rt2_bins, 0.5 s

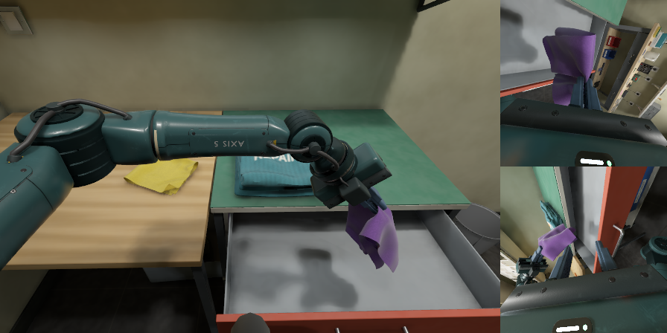R 213 -372 878, 80 36 -47, -44 -19 -88, 44. L 410 -227 961, -1 -71 -70, -1 -70 71, 4. Base. Head 0 40. Camera 114 0 1298, 77 0 -64, 0 -100 0

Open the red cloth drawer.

0 128 128 128 128 128 128 153 128 128 128 128 128 128 250 127 63 128 128 128
